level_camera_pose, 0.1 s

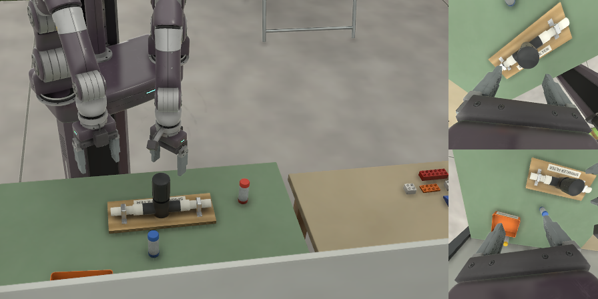R -261 1036 1165, 3 100 -4, 84 0 54, 80. L -94 1152 1299, 0 100 1, -82 0 57, 85. Base. Camera 1353, 4 64 76, 100 -6 0
R435759541503600496584500554080 L477788575500600501418500557085 B500500500

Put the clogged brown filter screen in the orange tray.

R431759535502600496590500544080 L474788573500600500444499583085
